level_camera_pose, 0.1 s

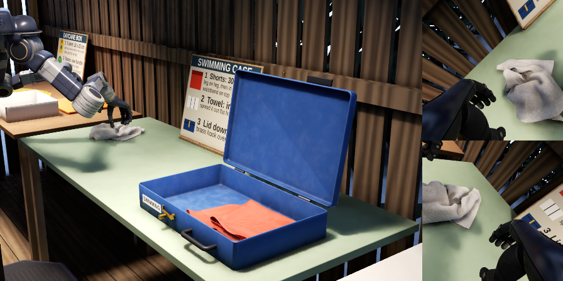R -422 599 2343, 0 100 0, 59 0 81, 50, tips 15 14 124, 21 79 126, 4 79 125, -12 80 121, -28 82 109. L -586 599 2592, 0 100 0, -90 0 -43, 50, tips 15 -14 124, 21 -79 125, 4 -79 125, -13 -80 122, -27 -81 109. Base. Camera 716, 0 28 96, 100 1 0
R395650836500600500559500581050t500500500i500500500m500500500r500500500l500500500 L354650898500600500410500457050t500500500i500500500m500500500r500500500l500500500 B500500500

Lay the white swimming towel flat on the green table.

R395650837500600500561500579045t500505500i500498500m500499500r500496500l500496500 L354650898500600500410500457057t500505500i500495500m500495500r500495500l500495500
